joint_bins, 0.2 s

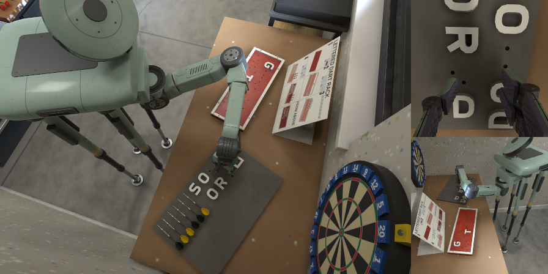R joints -10 108 81 116 70 90 26, 487 -328 85, 0 1 -100, -72 70 1, 55. Torso joints 607. Base. Camera 406 -584 1096, 2 37 -93, 99 -11 -3

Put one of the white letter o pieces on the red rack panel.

160 131 136 113 129 126 114 117 128 128 128 128
